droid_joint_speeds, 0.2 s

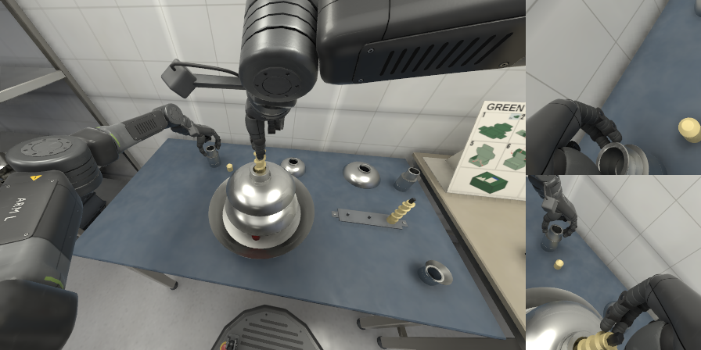R joints 140 11 -101 104 93 -69 79, 435 80 325, 0 0 -100, 96 29 0, 18, tips 16 28 124, 23 61 126, 6 62 125, -10 43 56, -22 42 51. L joints 97 42 -104 49 118 -45 -33, 691 350 83, 0 0 -100, -87 49 0, 48, tips 15 -16 124, 24 -78 126, 6 -78 125, -10 -40 66, -21 -39 60. Torso joints 196. Base. Head 10 39. Camera 150 17 558, 66 13 -74, 17 -98 -2

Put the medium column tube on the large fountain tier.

[-0.02, -0.01, -0.02, 0.05, -0.05, 0.02, 0.07, 0.96, 0.000, 0.000, 0.000, 0.000, 0.000, 0.000, 0.000, 0.000, 0.000, 0.000, 0.000, 0.000, 0.000, 0.000, 0.000, -0.02, 0.01, 0.00, 0.02, -0.01, 0.02, 0.01, 0.50, 0.000, 0.000, 0.000, 0.000, 0.000, 0.000, 0.000, 0.000, 0.000, 0.000, 0.000, 0.000, 0.000, 0.000, 0.000, 0.000, 0.000, 0.000, 0.00, 0.00, 0.00]
